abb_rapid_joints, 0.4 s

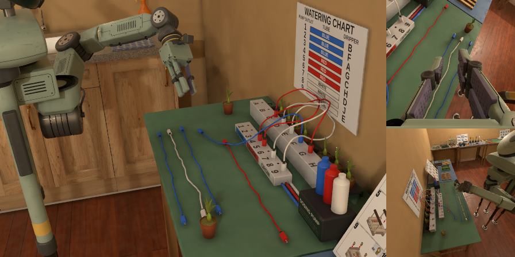R joints -77 105 66 117 30 71 25, 587 -82 260, -5 -74 -67, -93 -22 30, 24. Torso joints 603. Base. Camera 133 -1215 720, 34 83 -44, 91 -41 -6
MoveAbsJ [-76.5,104.7,66.0,116.8,30.3,71.0,24.9], vmax, fine, tool0;
g_MoveTo 24.1;
Set_torso [602.6];
Set_base [0.0,0.0,0.0];

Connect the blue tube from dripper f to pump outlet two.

MoveAbsJ [-75.5,107.2,69.5,106.2,35.7,91.0,39.3], vmax, fine, tool0;
